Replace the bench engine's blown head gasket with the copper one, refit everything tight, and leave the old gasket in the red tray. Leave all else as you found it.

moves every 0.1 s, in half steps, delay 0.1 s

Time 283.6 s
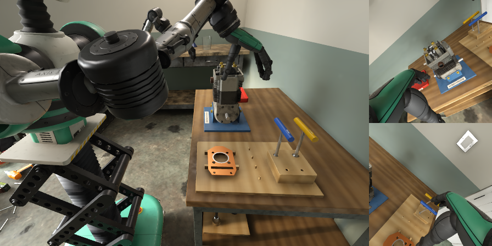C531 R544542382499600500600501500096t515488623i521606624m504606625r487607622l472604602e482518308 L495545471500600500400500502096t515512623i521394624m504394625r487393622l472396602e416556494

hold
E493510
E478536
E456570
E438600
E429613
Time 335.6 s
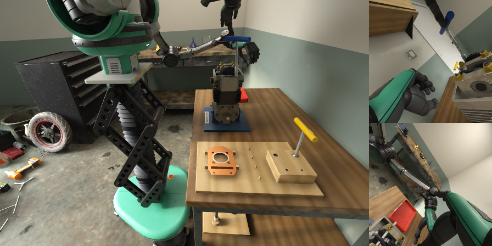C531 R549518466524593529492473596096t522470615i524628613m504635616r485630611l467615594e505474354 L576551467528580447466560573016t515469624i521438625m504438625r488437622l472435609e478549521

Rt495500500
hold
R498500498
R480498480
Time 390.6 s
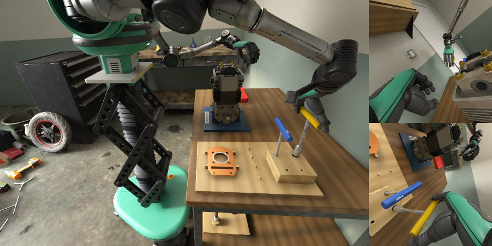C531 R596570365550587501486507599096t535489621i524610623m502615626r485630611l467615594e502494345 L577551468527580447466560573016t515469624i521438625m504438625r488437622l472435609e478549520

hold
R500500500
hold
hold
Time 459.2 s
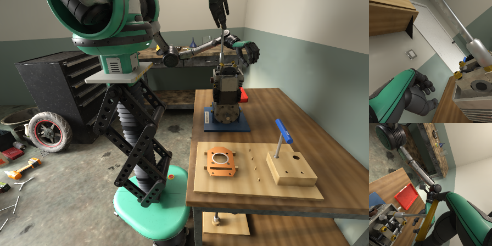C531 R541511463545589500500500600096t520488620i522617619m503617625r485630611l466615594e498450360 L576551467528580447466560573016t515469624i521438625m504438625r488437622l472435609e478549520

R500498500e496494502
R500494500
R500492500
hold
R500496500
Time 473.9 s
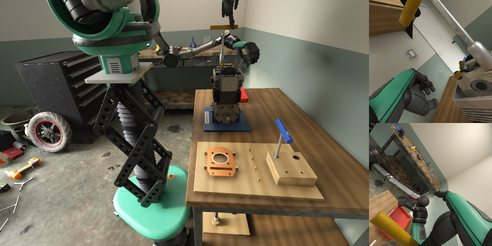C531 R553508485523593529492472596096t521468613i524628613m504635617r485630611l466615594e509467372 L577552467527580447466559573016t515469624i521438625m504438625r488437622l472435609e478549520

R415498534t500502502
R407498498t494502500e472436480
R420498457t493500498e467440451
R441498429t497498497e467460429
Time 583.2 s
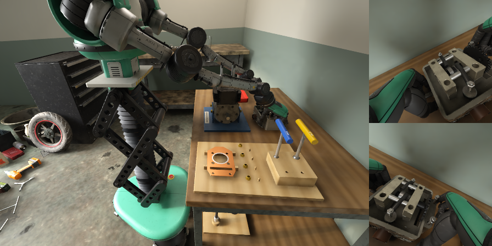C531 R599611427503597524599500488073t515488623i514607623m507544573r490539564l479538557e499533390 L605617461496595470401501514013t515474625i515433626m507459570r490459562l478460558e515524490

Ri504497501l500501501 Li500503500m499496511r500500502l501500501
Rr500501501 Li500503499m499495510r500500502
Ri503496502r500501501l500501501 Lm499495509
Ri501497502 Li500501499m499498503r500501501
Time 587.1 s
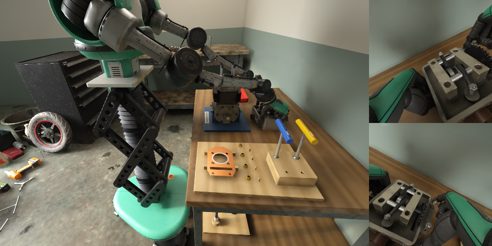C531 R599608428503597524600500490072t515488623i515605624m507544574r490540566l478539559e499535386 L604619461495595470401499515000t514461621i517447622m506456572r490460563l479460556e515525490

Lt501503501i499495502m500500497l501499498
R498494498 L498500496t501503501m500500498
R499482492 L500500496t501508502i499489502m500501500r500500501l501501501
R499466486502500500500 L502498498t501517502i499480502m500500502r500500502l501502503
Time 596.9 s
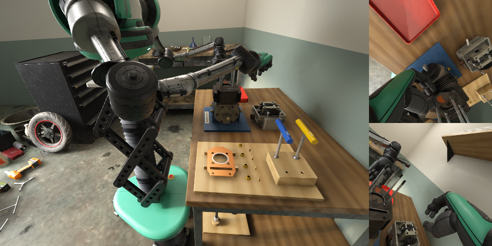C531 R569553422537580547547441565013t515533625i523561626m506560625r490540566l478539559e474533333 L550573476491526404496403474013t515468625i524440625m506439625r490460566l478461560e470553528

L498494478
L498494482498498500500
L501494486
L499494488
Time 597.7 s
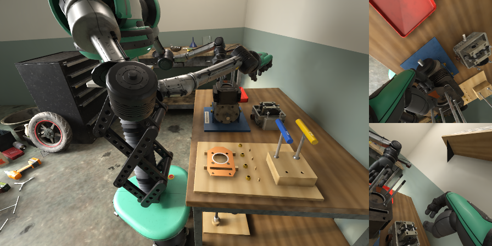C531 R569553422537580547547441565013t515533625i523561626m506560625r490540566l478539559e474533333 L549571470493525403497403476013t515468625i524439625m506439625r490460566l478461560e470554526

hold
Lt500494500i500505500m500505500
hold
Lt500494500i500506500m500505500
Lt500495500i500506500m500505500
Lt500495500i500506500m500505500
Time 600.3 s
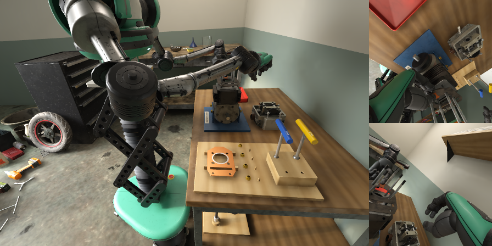C531 R569553421537580547547441565013t515533625i523561626m506560625r490540566l478539559e474533333 L550568471491504401499400496000t515458624i523448625m507447624r490458556l478458551e470555523

L500498500
hold
hold
L500490500e503494510
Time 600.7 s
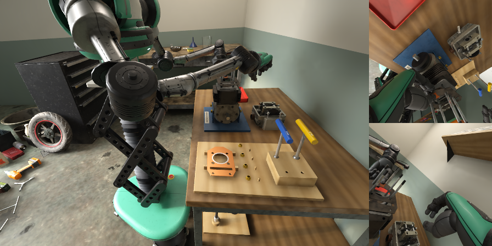C531 R569553422537580547547441565013t515533625i523561626m506560625r490540566l478539559e474533333 L550567471491504400499400496000t515458624i523448625m507447624r490458556l478458551e470555523

L500478500500502500500e505490516
L500470500e508488519
L500470498e510488519
L500470498500500502500
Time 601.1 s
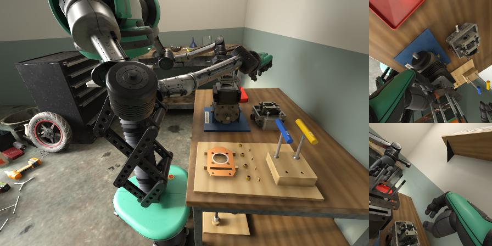C531 R569553422537580547547441565013t515533625i523561626m506560625r490540566l478539559e474533333 L549563471490504401499400496000t515458624i523448625m507447624r490458556l478458551e471553527

L500470498
L500472498
L500474498500502500500e509488513
L500482500
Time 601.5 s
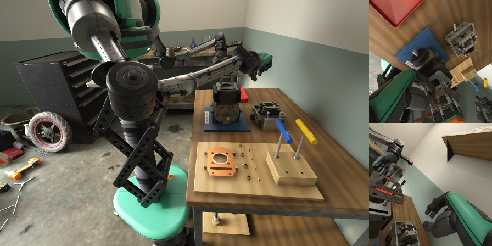C531 R569553422537580547547441565013t515533625i523561626m506560625r490540566l478539559e474533333 L549558470490504401500400496000t515458624i523448625m507447624r490458556l478458551e472552528

L500492500
hold
hold
hold
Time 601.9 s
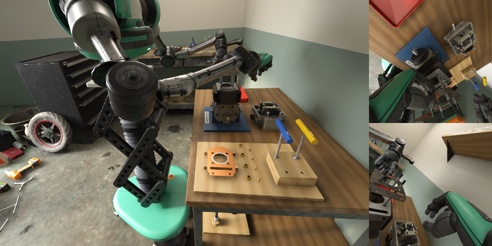C531 R569553422537580547547441565013t515533625i523561626m506560625r490540566l478539559e474533333 L549556470489505401500400495000t515458624i523448625m507447624r490458556l478458551e473551529

hold
hold
L500500498
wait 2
L500486498
L500474498e507488515
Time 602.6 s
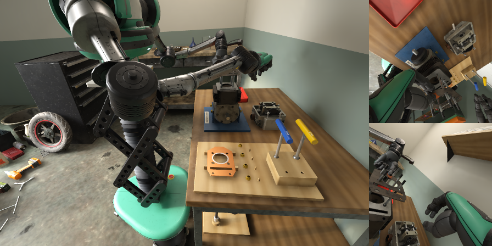C531 R569553422537580547547441565013t515533625i523561626m506560625r490540566l478539559e474533333 L549556470489504401500400495000t515458624i523448625m507447624r490458556l478458551e473551529

L500466498e508478527
L500466498e510480523
L500464498500500500500
L500466498
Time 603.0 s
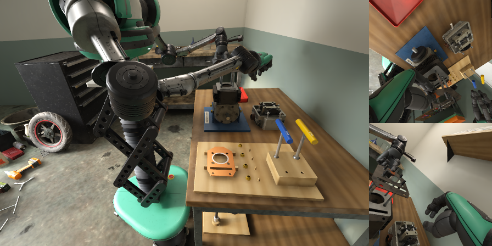C531 R569553422537580547547441566013t515533625i523561626m506560625r490540566l478539559e474533333 L549550470489505401500400495000t515458624i523448625m507447624r490458556l478458551e475547533

L500466498
L500470498e511484513
L498480500
hold
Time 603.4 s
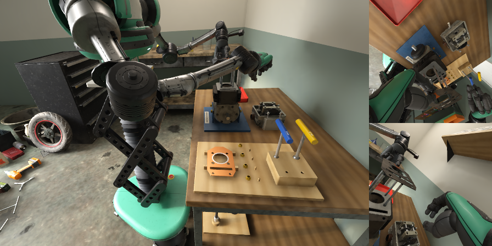C531 R569553421537580547547441565013t515533625i523561626m506560625r490540566l478539559e474533333 L549544470489505401500400495000t515458624i523448625m507447624r490458556l478458551e476546534

L500498502500500500500
L500500500
hold
L503500512
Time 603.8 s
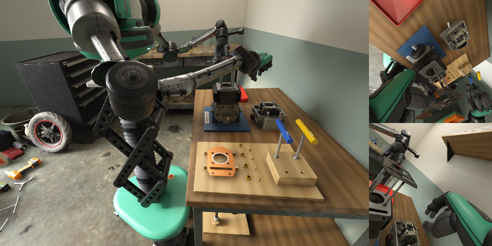C531 R569553422537580547547441565013t515533625i523561626m506560625r490540566l478539559e474533333 L549543470489505401500400495000t515458624i523448625m507447624r490458556l478458551e477545535

L511498535500502500500
L520498564e507468534
L528498590500502500500e510456545
L534500607498502500500e512444549
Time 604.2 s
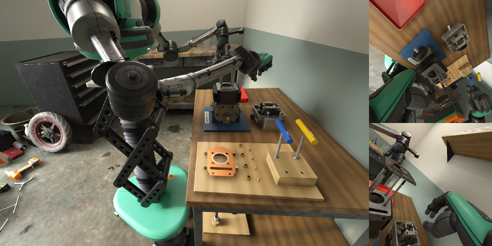C531 R569553421537580547547440565013t515533625i523561626m506560625r490540566l478539559e474533333 L552543478488505401501400495000t515458624i523448625m507447624r490458556l478458551e478540541

L536498613498504500500e518446539
L534500613e521442534
L534506611502500500500e524450524
L532522606508494499500e518452522
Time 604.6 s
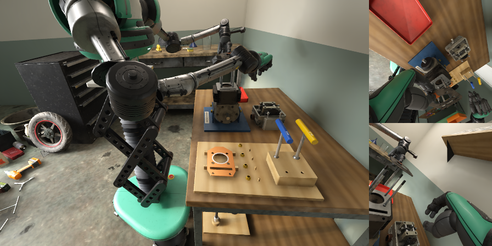C531 R569553422537580547547441565013t515533625i523561626m506560625r490540566l478539559e474533333 L558544498486504401501400496000t515458624i523448625m507447624r490458556l478458551e481531546

L529546594516486501500e510464517
L526568584524480502500
L525580574528476503500
L522586570530476503500
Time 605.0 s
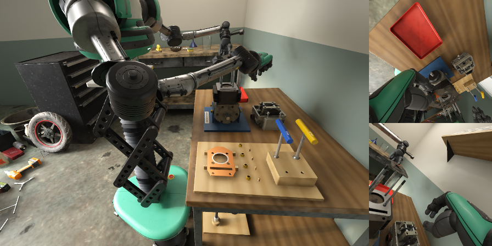C531 R569553422537580547547441565013t515533625i523561626m506560625r490540566l478539559e474533333 L565554519495515401502401484000t515458624i523448625m507447624r490458556l478458551e483524550

L522588568530476503500
L522588566530476501500
L524586566530474501500
L521586556530476503500
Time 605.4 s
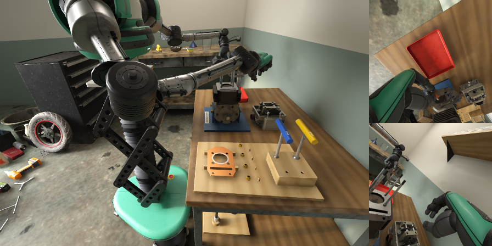C531 R569553422537580547547441565013t515533625i523561626m506560625r490540566l478539559e474533333 L571572533510535407508406466000t515458624i523448625m507447624r490458556l478458551e485524549

L517584537531482505500
L513576513529490505500
L510562497524496504500
L505542491516498503500
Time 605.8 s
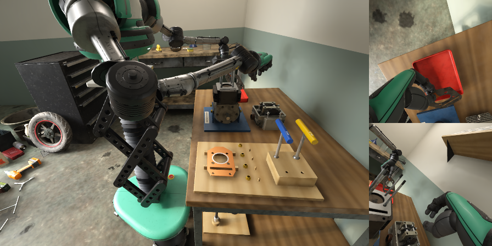C531 R569553422537580547547441565013t515533625i523561626m506560625r490540566l478539559e474533333 L574589540518552417515415450000t515458624i523448625m507447624r490458556l478458551e488527545

L501520494
hold
hold
hold
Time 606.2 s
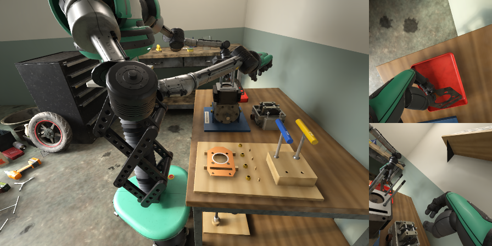C531 R569553422537580547547441565013t515533625i523561626m506560625r490540566l478539559e474533333 L575593540518556419516417446000t515458624i523448625m507447624r490458556l478458551e488527544

L500516498502500502500
L502532496
L503540494504498502500
L504538496508498501500
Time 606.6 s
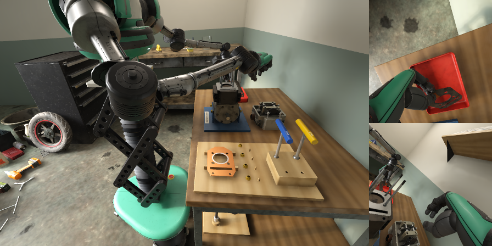C531 R569553422537580547547441565013t515533625i523561626m506560625r490540566l478539559e474533333 L575598539518558420517418445000t515458624i523448625m507447624r490458556l478458551e490529542

L500536500520498502500
L498532504530498503500
L497528506535498505500
L496528504537496507500
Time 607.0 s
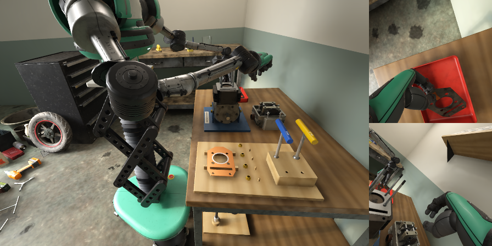C531 R569553422537580547547441565013t515533625i523561626m506560625r490540566l478539559e474533333 L575605540518571432519430432000t515457624i523447626m507447625r490458556l478458551e490530541

L496530504537496509500
L496530502535498509500t506463478r500499500
L498528500533500507500m497520487
L500528498533500507500t506464479i494525488
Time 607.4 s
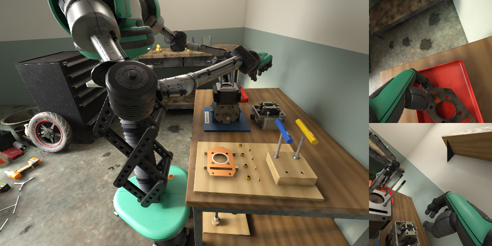C531 R569553422537580547547441565013t515533625i523561626m506560625r490540566l478539559e474533333 L574611541515585450524448418000t515457623i524442627m507446626r490457556l478458551e491531539

L500528496531500509500
L498526496529500509500i494527488
L498520498523500506500
Lt507465480i493531487
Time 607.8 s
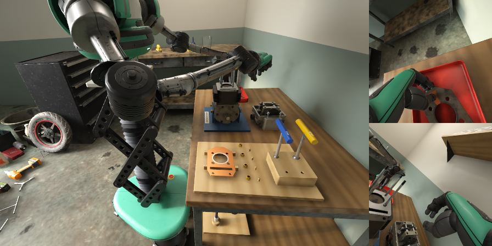C531 R569553421537580547547440565013t515533625i523561626m506560625r490540566l478539559e474533333 L575614541512591461525460412002t515457623i525437628m507443628r490457556l478458551e494532535

Li492534485m498525484
hold
Li492533486
Lt504481492i496517495m500513493
L496514498515502507500t501500500i499500500m501500500
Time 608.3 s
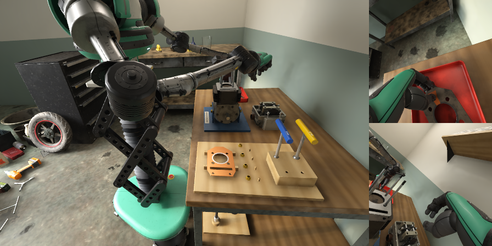C531 R569553422537580547547440565013t515533625i523561626m506560625r490540566l478539559e474533333 L575614541512592462525460412003t514457624i526437628m506442628r490457556l478458551e494532535

L494514505517502507500t500501500i499499500m500499500
L493510511521500506500t500502500i499500500m499501499
L491504517519500506500t500500499i500498499m499501498
L492504519517500507500t500500499i500496500m500500499
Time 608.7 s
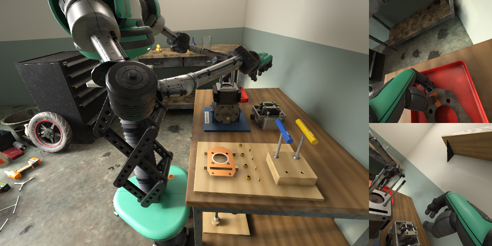C531 R569553421537580547547441565013t515533625i523561626m506560625r490540566l478539559e474533333 L574616543510595470526469409010t514462625i525436628m506438629r490457556l478458551e495533533

L494498519511500505500t501506499i499495498m500497497r500502503l500501503
L495488512t501508500i498498498m500498496r500503504
L497472508498500500500i499502498m500499496r500502506l501502506
L498458504490500497500t500502500i500505499m500501499
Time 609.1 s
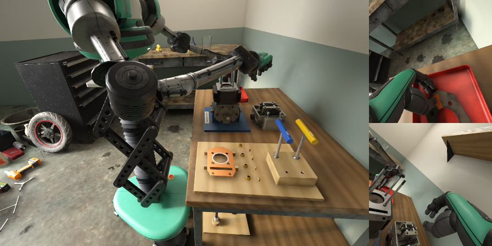C531 R569553422537580547547441565013t515533625i523561626m506560625r490540566l478539559e474533333 L573615546507597476526474407020t515469624i524432626m506435626r490460560l478459554e495532535

L500446502479500494500m500502500r500500504l500500503
L500438500469500493500i500503500l500500502
L500448500471500493500r500500502
L500470500482500496500t500499501r500500502
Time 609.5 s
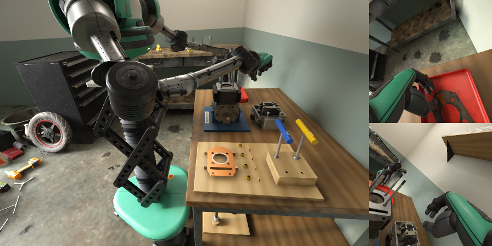C531 R569553421537580547547441565013t515533625i523561626m506560625r490540566l478539559e474533333 L573605546511593464526462411017t515469624i524437625m506437625r490460564l478460558e491529540

Ll501500501
hold
hold
R486498481495510509500 L499478490
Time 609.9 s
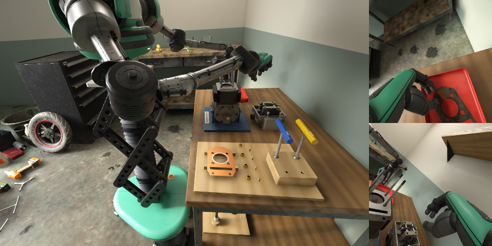C531 R569553422537580547547441565013t515533625i523561626m506560625r490540566l478539559e474533333 L573602546513589457525455414016t515469625i524437626m506437625r490460566l479461559e489528543

R473496462489522517500 L498452482
R459494443486534525500 L497422472e490476525
R452494436485538530500 L497406464e494472525
R452494430483542532500 L496396458e496470522
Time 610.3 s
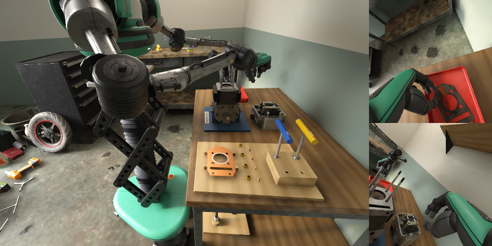C531 R563553413533588535564452561013t515533625i523561626m506560625r490540566l478539559e467527326 L573591542513589457525455414016t515468625i524437626m506437625r490460566l479461559e488525547

R454492430483544532500 L498396456500502498500
R454494430483544532500 L500408456503516492500
R452494430481544532500 L502426456507530483500
R451496428481544532500 L502450460508540479500
